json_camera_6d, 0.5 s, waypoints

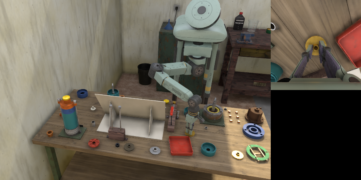R 379 280 1648, 0 85 53, -67 39 -62, 19. Base. Camera 1142, 0 -85 -53
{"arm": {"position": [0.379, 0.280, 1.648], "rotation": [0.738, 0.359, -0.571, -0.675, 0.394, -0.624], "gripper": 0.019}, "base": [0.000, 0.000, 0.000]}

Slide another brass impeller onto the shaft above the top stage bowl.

{"arm": {"position": [0.334, 0.141, 1.710], "rotation": [0.703, 0.378, -0.602, -0.711, 0.378, -0.592], "gripper": 0.014}, "base": [0.000, 0.000, 0.000]}
